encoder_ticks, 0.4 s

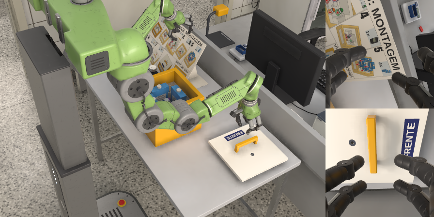R joints 2 15 33 56 40 -118 -51, 613 -212 157, 14 0 -99, 1 100 0, 36, tips 18 -26 147, 18 26 147, -18 26 146, -18 -26 147. L joints 13 -8 65 68 147 104 -65, 628 329 325, 59 14 -80, 78 -36 51, 62, tips 19 53 146, 18 -24 147, -18 -52 146, -18 24 146. Torso joints 791. Base. Camera -311 -1036 1355, 38 62 -68, 86 -51 1
2068,2215,2426,2687,2506,703,1469,36,18,-26,147,18,26,147,-18,26,146,-18,-26,147,2201,1952,2782,2818,3721,3235,1310,62,19,53,146,18,-24,147,-18,-52,146,-18,24,146,791,0,0,2048

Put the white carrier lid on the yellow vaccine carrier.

2082,2363,2285,2523,2449,802,1407,36,18,-26,147,18,26,147,-18,26,147,-18,-26,147,2202,1948,2785,2821,3720,3238,1308,62,19,53,146,18,-25,146,-18,-53,146,-18,25,146,791,0,0,2048
